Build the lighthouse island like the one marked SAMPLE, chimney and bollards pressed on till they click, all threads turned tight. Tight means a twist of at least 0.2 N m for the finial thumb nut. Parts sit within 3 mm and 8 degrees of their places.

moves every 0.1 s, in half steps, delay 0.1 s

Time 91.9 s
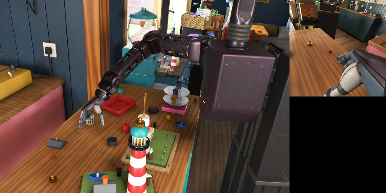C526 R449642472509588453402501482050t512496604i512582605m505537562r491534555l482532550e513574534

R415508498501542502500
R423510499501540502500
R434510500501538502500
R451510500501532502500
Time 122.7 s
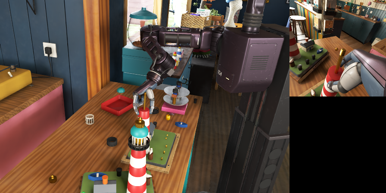C526 R505614455511589455403500476022t513515605i513562605m505538553r492536547l482535543e511567546

R502496499t499495500i500505500
R499482509t500494500i500507500m500499504r500500501l500499503
R498466520500498500500t500496500i500504500m500498506r500498505
R498466537500490500500m500498506r500499504l500498505
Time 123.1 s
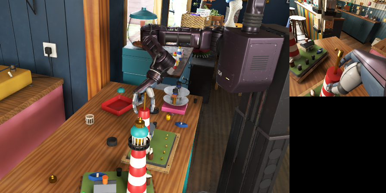C526 R505612456511589455403500476030t512510605i513568605m505537555r492536548l482534544e511566547

R498478554500480500500t500495500i500505500m500500505l500500503
R497500571499470498500t500489500i500511500m500500504r500500502l500500502e535484594
R501518582499462498500l500500501e544488597
R507530587501460497500l500500501
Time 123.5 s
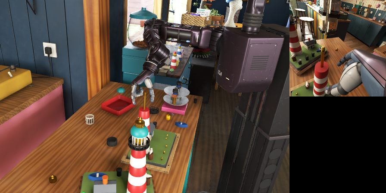C526 R504610470520588458409501458044t512501605i513578605m505536562r492534553l482533548e517562566

R509540588501458497500r500499503l501499502
R512548589501458496500
R514552590501458497500
R515554592501460497500
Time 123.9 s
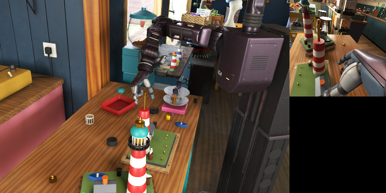C526 R507619489533588466425503434047t512498605i513580605m505536562r492533555l482532550e528562581

R516558594501460497500
R518558595499458498500
R521558597500456500500
R521558597500456500500
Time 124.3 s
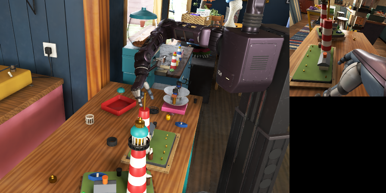C526 R509629506542587475442504418047t512498605i513580605m505536562r492533555l482532550e535566589

R518556595498456501500
R516554596498456501500
R513550593498458501500
R510548590498460501500
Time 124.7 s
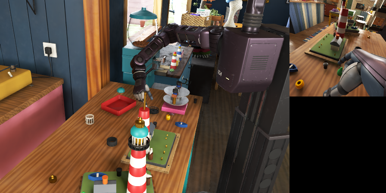C526 R513642529548587488472502404047t512498605i513580605m505536562r492533555l482532550e542574594

R508544584496460499500e494512494
R505534568496466499500
R503524550498474501500
R503514527500484500500
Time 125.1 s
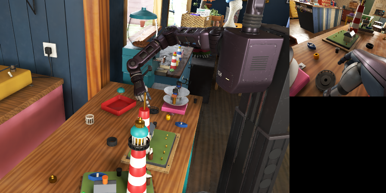C526 R514649542550587496492499400047t512498605i513580605m505536562r492533555l482532550e541576593

hold
hold
hold
R507508491
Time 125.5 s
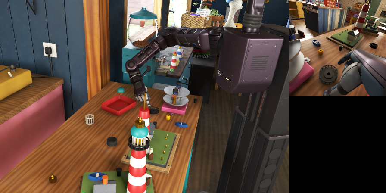C526 R514650545550587498497499400047t512498605i513580605m505536562r492533555l482532550e540577592

R513518483
R518526479
R521530480
R521530486
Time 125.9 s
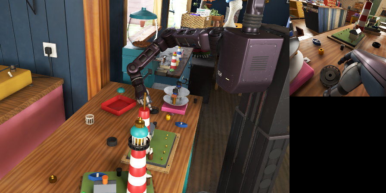C526 R517655542550587498498500400047t512498605i513580605m505536562r492533555l482532550e540579591

R519526493
R512516498
hold
hold
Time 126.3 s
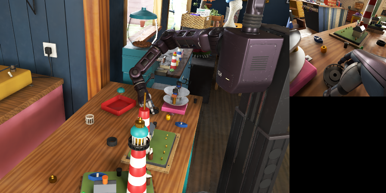C526 R520658541550587498498500400047t512498605i513580605m505536562r492533555l482532550e540580591

R499498498t500504500i500495500
hold
Rt500504500i500495500
Rt500504500i500495500
Rt500504500i500495500
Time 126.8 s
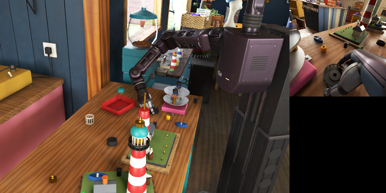C526 R519658541550587498497500400041t513502605i513575605m505536562r492533555l482532550e540580591

Ri500495500
Rt500503500i500495500
Rt500504500i500495500
Rt501510500i501490499m500500498r500500498l500500498
Rt501515499i501485498m500500497
R501496497r500500497l501500498
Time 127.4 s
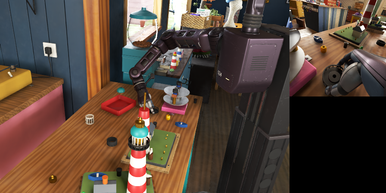C526 R519658541550587498497500400035t513505605i513569605m505536560r492533554l482533549e540580591

R501478496t501517499i501484498m500500497l501500498
R500456489500502500500r500500498
R496434470500510500500m500500497r500500498l500500498
R491424444498518501500
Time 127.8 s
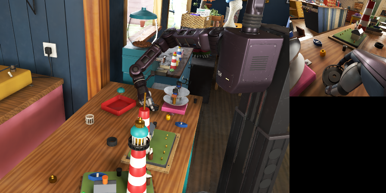C526 R519651539550587497495500400034t513506605i513569605m505536557r492533551l483533546e542577593

R486420424498524501500m500500497r500500498l500500498e499468504
R484422417498524501500
R482422413498524501500r499500498l500501498
R482424411497524499500m500501499r499501498
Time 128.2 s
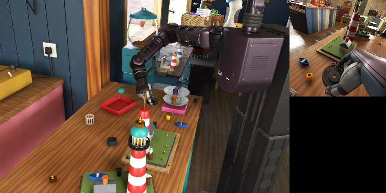C526 R516637525548587490481499402034t513506605i513569605m505536554r492533550l483533545e541573593

R482422413499524498500
R482422413500522500500
R483422415500522500500
R483422415500520500500
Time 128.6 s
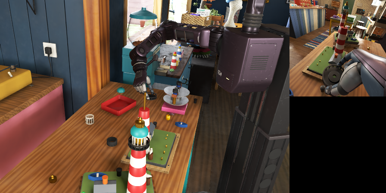C526 R512622508546587482466499406035t513506605i513569605m505537553r491534548l482534544e536568590

R484420412500520500500e461456461
R484420412502520499500e458448453
R484420412502520499500e461442450
R486424412501520497500e464442445
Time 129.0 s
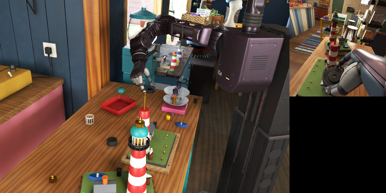C526 R508604488543587476452500412035t513506605i513569605m505537553r491534548l482534544e526557579

R489426408499522498500
R491430406500524500500
R493440401500526500500
R497454399500528500500e481426414
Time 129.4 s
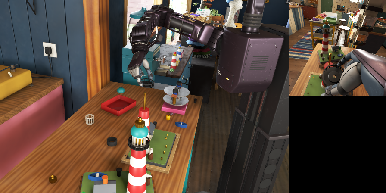C526 R506591472540587471441501420035t513506605i513569605m505537553r491534548l482534544e521548569

R501476411498526501500e490432421
R504492431498522501500
R506500462498514501500
hold
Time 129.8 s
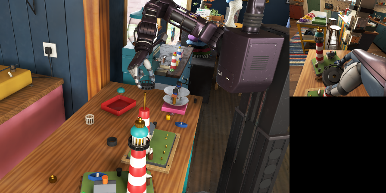C526 R506587455535587464428500431035t513506605i513569605m505537553r491534548l482534544e519534552

hold
R502500499
hold
R501504496
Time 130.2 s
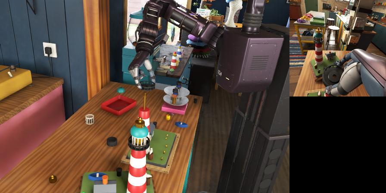C526 R506587455534587464428500431035t513506605i513569605m505537553r491534548l482534544e519533552

R495510493
R495516493
R499516496
R501514497
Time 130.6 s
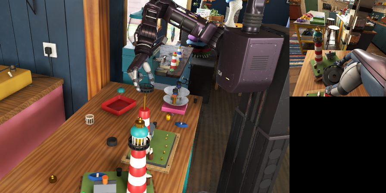C526 R505590454534587464428500431035t513506605i513569605m505537553r491534548l482534544e518535551

R502514499
R504522499
R504538499
R501554497e490520489
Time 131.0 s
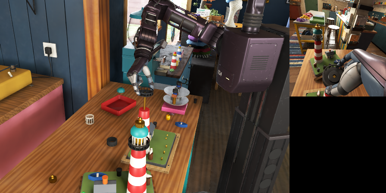C526 R505593454534587464428500431035t513506605i513569605m505537553r491534548l482534544e517536550

R501568497e487530486
R501564497501500502500
R502546499
R502526499
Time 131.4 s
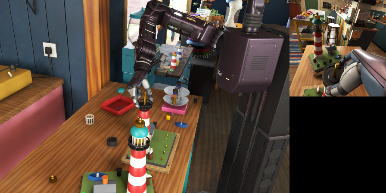C526 R505606454534587464428500431035t513505605i513569605m505537553r491534548l482534544e515542548

hold
hold
hold
Rt500508500i500492500
Rt500499500i500499500
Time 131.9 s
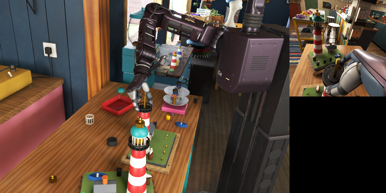C526 R505608454534587464428499431035t513505605i513569605m505537553r491534548l482534544e514544548

Rt500498500i500502500
Rt500496500i500504500
Rt500494500i500509500m500500502r500500502l500500501
R502496499t500495500m500500505r500499502
R496482508t500499500m500499506r500500504l500500503
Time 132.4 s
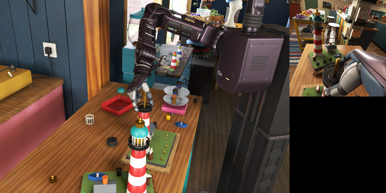C526 R505608454534587464428499431042t513501605i513574605m505537554r491534548l482534544e514544548

R494468519500496500500t500506500i500493500m500500507r500500506l500499506e512474517
R497468539500486500500t500512500i500488500e515490543
R504480556500474500500t500511500i500488500
R513496568500466500500t500510500i500488500
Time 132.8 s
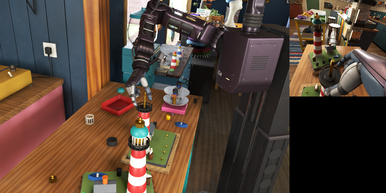C526 R504603460536587466432499427034t513506605i513570605m505537562r492533555l482533550e516543556

R519510574500460500500t500509500i500495500
R524522576500458500500t500504500
R526530574500458500500i500494499m500500499l500500499
R527538571500458500500t500502500i500498500m500499500l501500500
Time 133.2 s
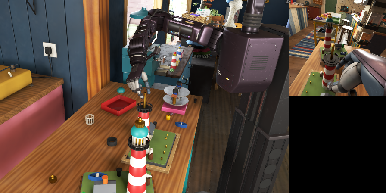C526 R507606475544587476453499412022t513515605i513563605m505537562r492534555l482533550e520557570

R527544571500458500500t500504499i500496499
R525548572500458500500t501511498i501491498m500500498r500501498l500501498e517536532
R526552569501460502500t500502500i500498500m500501500r500501500l500501500
R528556569501460502500t500506499i500495499m500500499r500500499l500500499
